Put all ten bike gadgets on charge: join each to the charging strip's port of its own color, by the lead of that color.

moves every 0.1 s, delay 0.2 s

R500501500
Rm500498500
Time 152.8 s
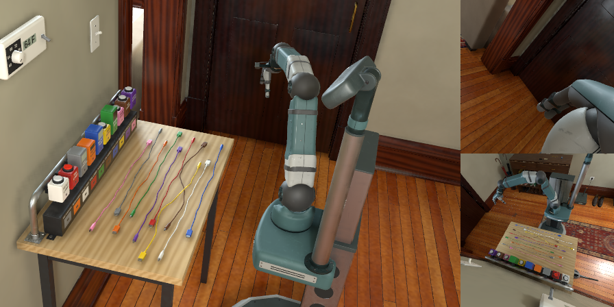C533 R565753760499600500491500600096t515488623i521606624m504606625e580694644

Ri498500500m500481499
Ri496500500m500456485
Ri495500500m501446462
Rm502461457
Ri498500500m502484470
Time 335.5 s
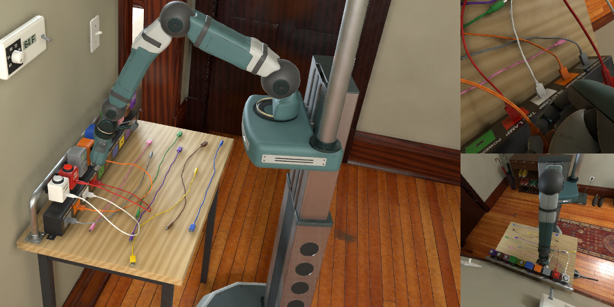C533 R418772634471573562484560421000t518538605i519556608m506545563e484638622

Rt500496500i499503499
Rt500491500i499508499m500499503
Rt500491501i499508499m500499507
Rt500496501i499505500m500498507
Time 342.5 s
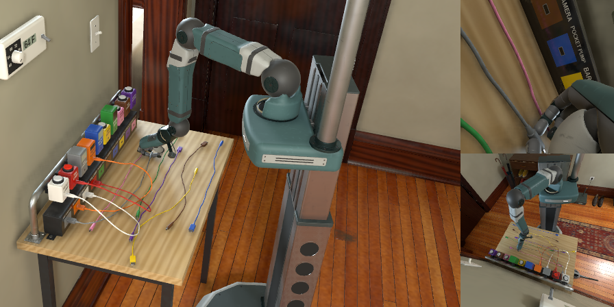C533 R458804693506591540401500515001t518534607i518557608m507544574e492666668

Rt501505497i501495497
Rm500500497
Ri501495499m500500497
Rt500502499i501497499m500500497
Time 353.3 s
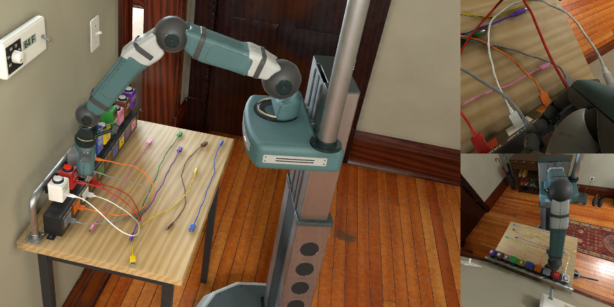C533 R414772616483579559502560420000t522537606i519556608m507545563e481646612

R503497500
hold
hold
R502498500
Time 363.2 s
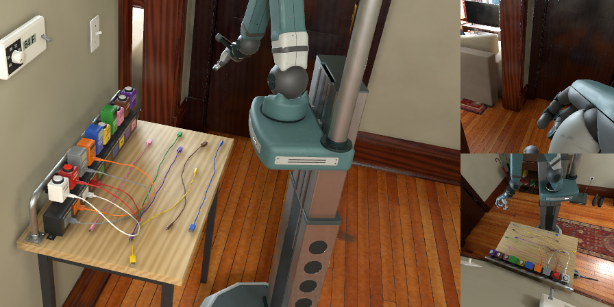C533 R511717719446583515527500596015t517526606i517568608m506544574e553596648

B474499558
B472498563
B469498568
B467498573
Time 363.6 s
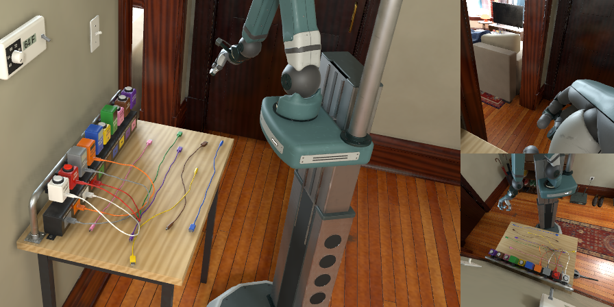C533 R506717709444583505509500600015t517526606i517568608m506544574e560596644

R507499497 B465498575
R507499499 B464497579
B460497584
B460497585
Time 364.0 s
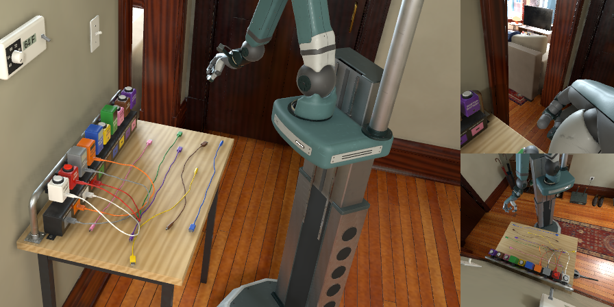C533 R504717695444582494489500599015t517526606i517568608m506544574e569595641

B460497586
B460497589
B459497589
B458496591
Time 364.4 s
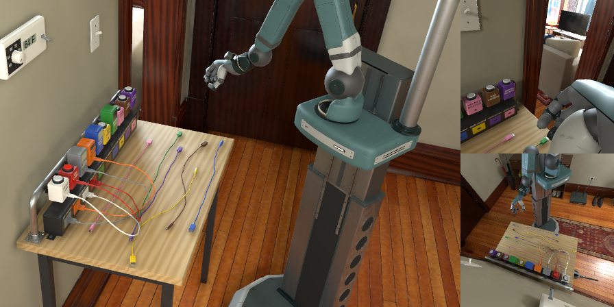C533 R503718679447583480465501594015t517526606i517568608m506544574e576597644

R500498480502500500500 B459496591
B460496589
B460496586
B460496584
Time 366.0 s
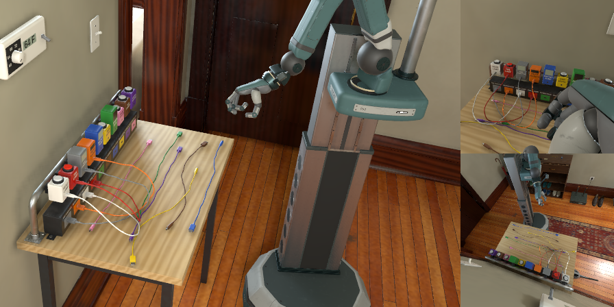C533 R534717630483582445405501531015t517526606i517568608m506544574e607597661

B488499527
R506501486 B492499521
B495499516
hold
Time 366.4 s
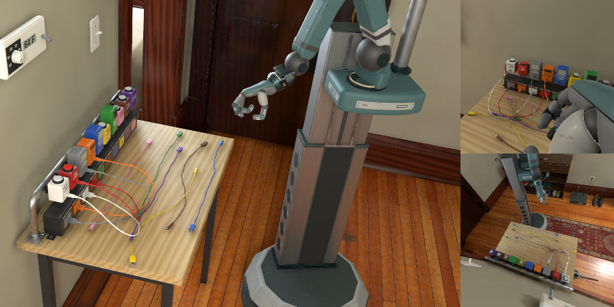C533 R538717628488582444402501522015t517526606i517568608m506544574e609597665

B497499506
B493499506
B485499507
R505501489500501500500 B478499506
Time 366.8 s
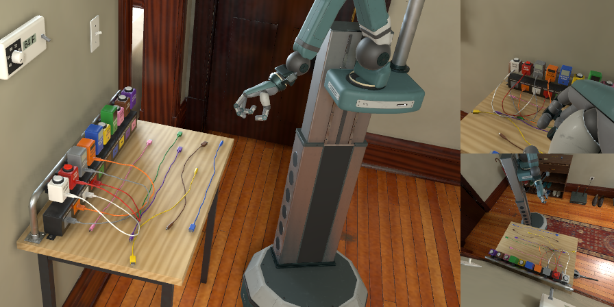C533 R540717627490582444402501519015t517526606i517568608m506544574e609597666

B470499505
B464499504
B457500505
B450500505
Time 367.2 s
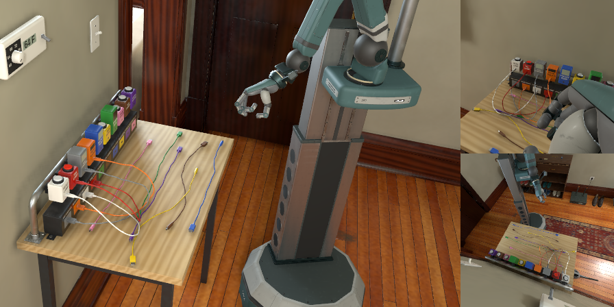C533 R541717632492582443401501516015t517526606i517568608m506544574e609597673

B444500509
B439500511
B436500513
B432500515
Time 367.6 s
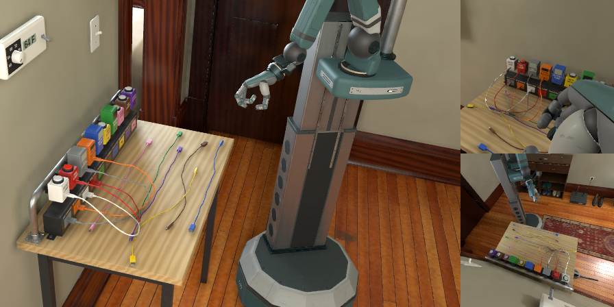C533 R541717646494582443401500512015t517526606i517568608m506544574e605597691

B430500518
B426500519
B424500521
R501500499 B423500522
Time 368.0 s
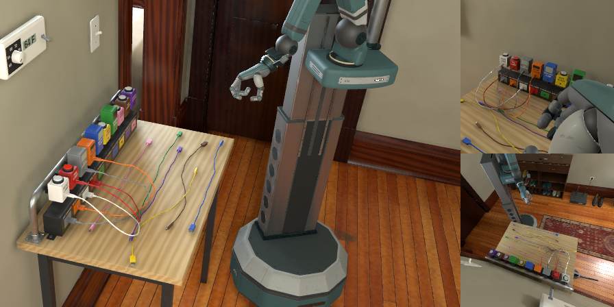C533 R537718664497583444400501507015t517526606i517568608m506544574e601597717

B424500523
B425500524
B426499525
B427499525
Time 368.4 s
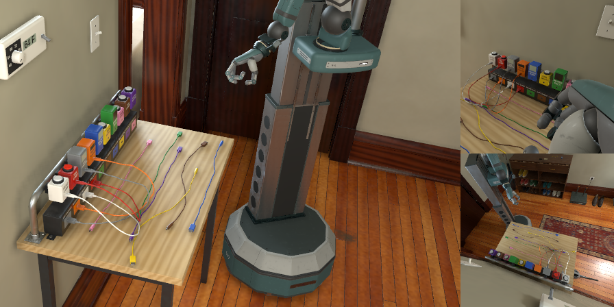C533 R533717690500582443400501501015t517526606i517568608m506544574e593596746

B430499523
B434500521
B438499520
B442499520
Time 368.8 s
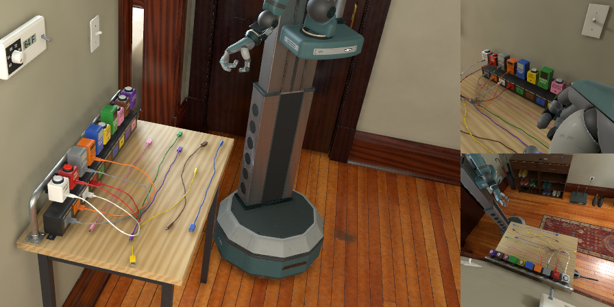C533 R529717710503582443400500495015t517526606i517568608m506544574e584596772

B448500518
B454500514
B460500513
B466500512
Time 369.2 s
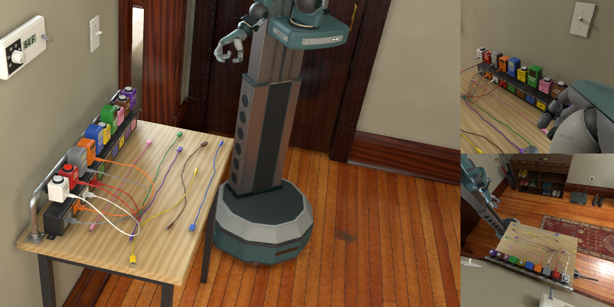C533 R522717731507582443401501489015t517526606i517568608m506544574e575596793

R500500500 B474500509
B481500507
B488500504
hold
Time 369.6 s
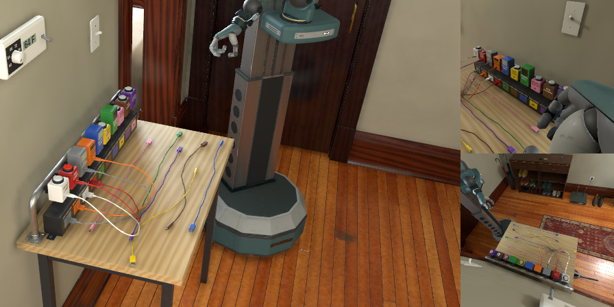C533 R518717742508582444401501486015t517526606i517568608m506544574e569596805

hold
hold
hold
hold
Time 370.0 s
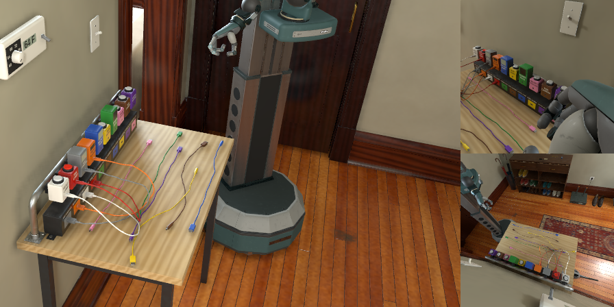C533 R518717744509582444401501485015t517526606i517568608m506544574e568596807

hold
hold
hold
R500501500
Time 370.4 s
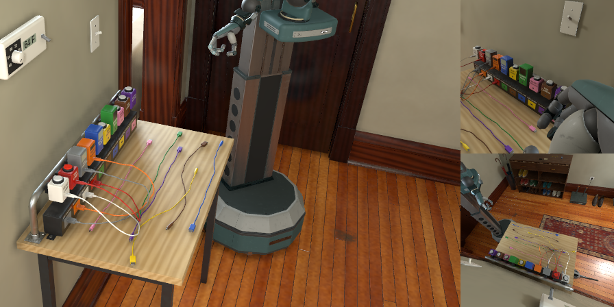C533 R517717744509582444401501486015t517526606i517568608m506544574e568596807

R500505500e500505500
R500510500e500511500
R500516500e501516501
R500520500e500520500
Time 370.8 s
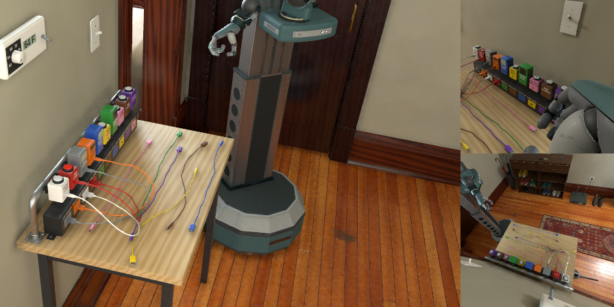C533 R517718744509582444401501486015t517526606i517568608m506544574e568597807

R500525500e498523498
R500527500e496524497
R500525500e497524497
R500523500e499522499
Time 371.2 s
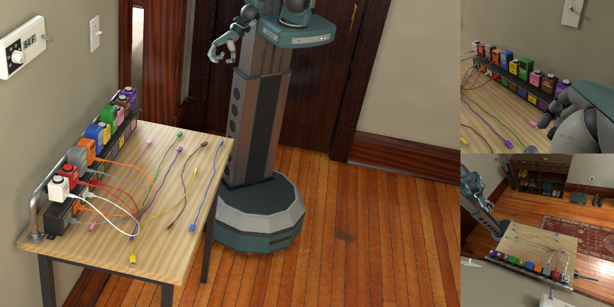C533 R518725744509582444401501486015t517526606i517568608m506544574e567605807

R500522500e500522500
R500522500e500522500
R500520500e501521501
R500521500e500521500
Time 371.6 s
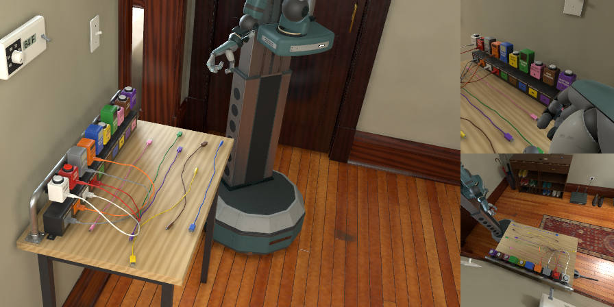C533 R518736744509582444401501486015t517526606i517568608m506544574e566615806

R500521501e500521501
R500520500e501521501
R500521500e501521501
R500522500e500522500
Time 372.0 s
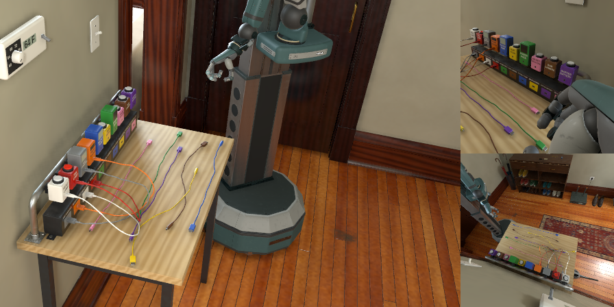C533 R518745744509582444401501486015t517526606i517568608m506544574e566623806

R500523500e499522500
R500522500e500522500
R500521500e500522501
R500520500e501521501
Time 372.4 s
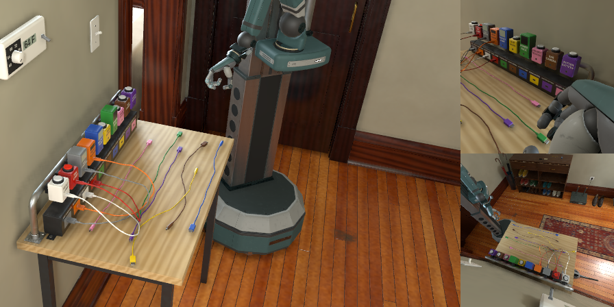C533 R518754744509582444401501486015t517526606i517568608m506544574e566632806

R500521500e500521501
R500522500e500522500
R500522500e500522500
R500521500e500522500
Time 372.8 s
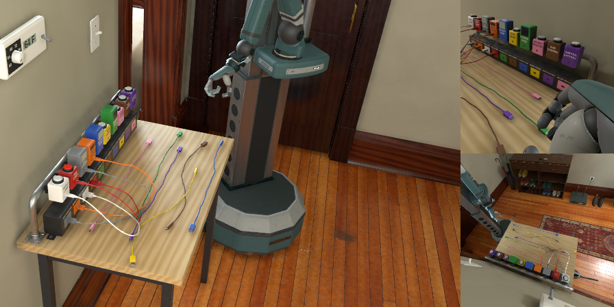C533 R518763743509582444401501485015t517526606i517568608m506544574e567641806

R500519500e502520502
R500515500e505518505
R500509500e505512505
Re502505502
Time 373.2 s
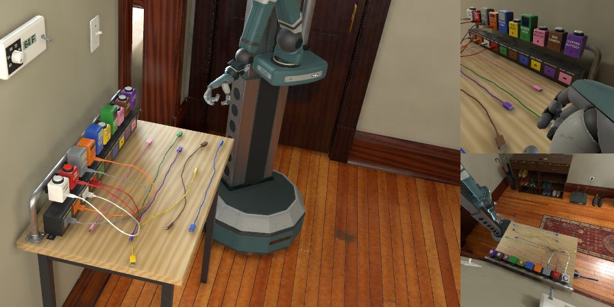C533 R518772743509582444401501485015t517526606i517568608m506544574e567650806

hold
hold
hold
hold
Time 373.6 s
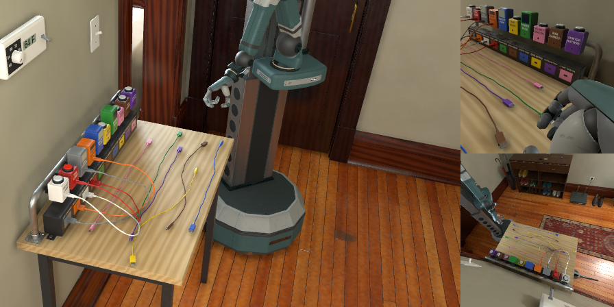C533 R518774743509582444401500485015t517526606i517568608m506544574e568653808

R494502499500501500500i500501500
R486504496
R473508492501502500500
R462511489501503500500
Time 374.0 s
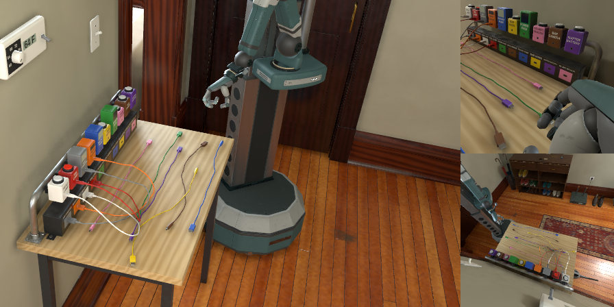C533 R517774743508582444401500486015t517526606i517568608m506544574e567653807

R450514486501504500500
R444516485501505500500
R441518484501504501500
R441518484501504501500
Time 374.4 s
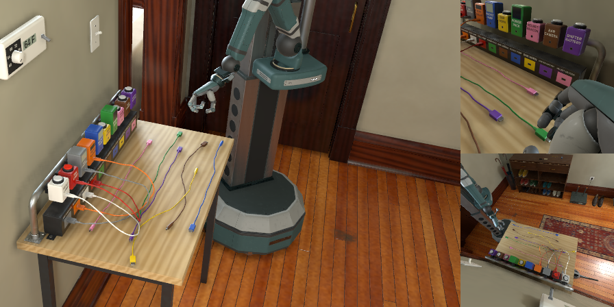C533 R500779737506583445400501491016t517526606i517569608m506544574e559659801

R441518485501504501500
R442518486501503501500
R447518487501503501500
R454516489
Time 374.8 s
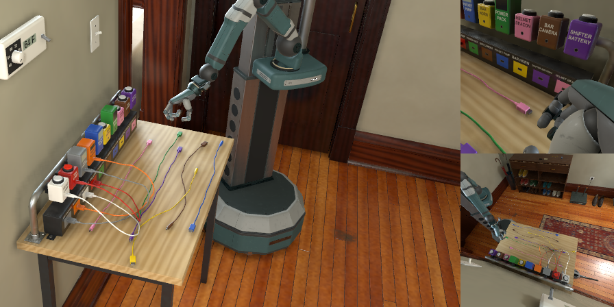C533 R476787729503584446400501496016t517526606i517569608m506544574e545671794

R467511493
R479506496500501500500
R490503499
hold
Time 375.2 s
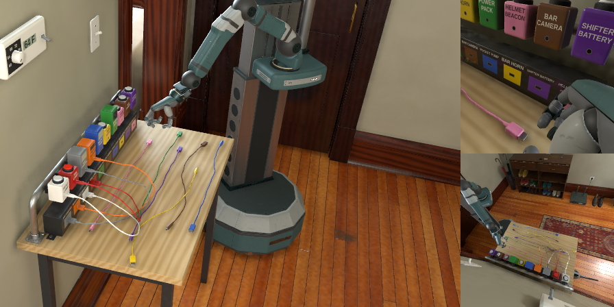C533 R460793724501585447400500498016t517526606i517569608m506544574e535683790

hold
hold
hold
hold
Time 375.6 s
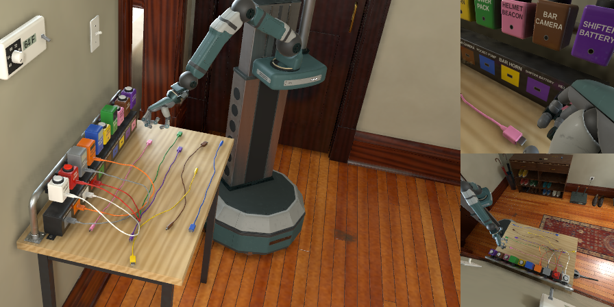C533 R459793724501585447400501499016t517526606i517569608m506544574e534685790

R500499499
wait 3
R498502495
R495505488499500500500
R490509479498499501500
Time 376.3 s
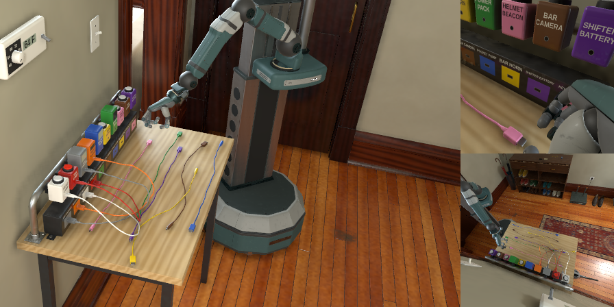C533 R458793724501585447400501499016t517526606i517569608m506544574e534684790

R487512474498499501500
R489517479498500500500
R493520487498500500500
R497519495
